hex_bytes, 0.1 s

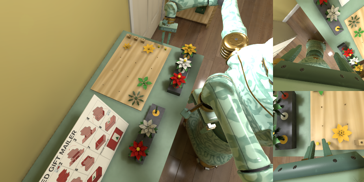R 156 874 804, -14 86 -48, -96 0 27, 24. L 203 624 210, 0 100 0, -24 0 97, 110. Base. Camera 1696, -3 89 45, 100 4 0

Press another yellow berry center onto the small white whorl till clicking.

7AB7DE7F2800800800C83800800800800800800000800800800
